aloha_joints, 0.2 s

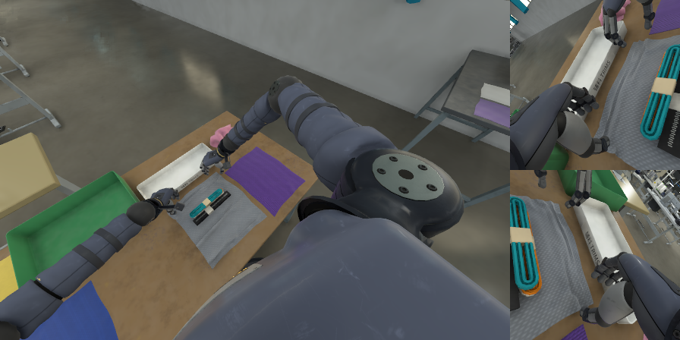R joints 82 28 -142 67 21 13 73, 585 -185 54, 1 2 -100, 60 80 2, 52, tips 15 14 124, 21 80 125, 4 81 126, -12 81 122, -27 83 109. L joints 53 27 -90 86 27 -43 51, 540 33 68, 2 -1 -100, -86 51 -2, 51, tips 15 -14 124, 21 -79 125, 4 -82 125, -12 -82 121, -27 -84 109. Torso joints 851. Base. Head -40 56. Camera 105 -45 750, 43 -36 -83, -64 -77 0
[0.926, 0.470, -1.574, 1.497, 0.466, -0.743, 0.887, 0.53, 0.015, -0.014, 0.124, 0.021, -0.079, 0.125, 0.004, -0.082, 0.125, -0.012, -0.082, 0.121, -0.027, -0.084, 0.109, 1.426, 0.483, -2.481, 1.167, 0.368, 0.221, 1.276, 0.54, 0.015, 0.014, 0.124, 0.021, 0.080, 0.125, 0.004, 0.081, 0.126, -0.012, 0.081, 0.122, -0.027, 0.083, 0.109, 0.851, 0.000, 0.000, 0.000, -0.695, 0.976]

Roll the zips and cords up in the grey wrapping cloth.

[0.941, 0.466, -1.611, 1.421, 0.536, -0.636, 0.788, 0.48, 0.015, -0.016, 0.124, 0.021, -0.078, 0.125, 0.004, -0.080, 0.125, -0.012, -0.082, 0.121, -0.027, -0.083, 0.109, 1.404, 0.464, -2.470, 1.142, 0.369, 0.220, 1.274, 0.54, 0.015, 0.013, 0.125, 0.021, 0.080, 0.125, 0.004, 0.081, 0.125, -0.012, 0.082, 0.122, -0.027, 0.084, 0.109, 0.851, 0.000, 0.000, 0.000, -0.695, 0.976]
